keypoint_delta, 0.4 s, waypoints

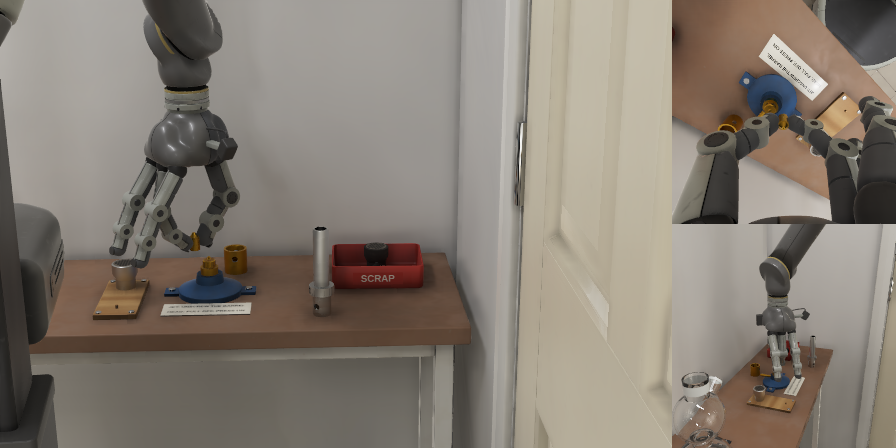R -202 479 1452, -1 100 0, -79 -1 -61, 7, tips 0 -17 175, 30 98 175, 0 13 177, -30 99 175. Camera 570, 0 31 95, 100 1 0

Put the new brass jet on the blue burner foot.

R517502511496500495507500504t500516493i500500500m500474487r500499501
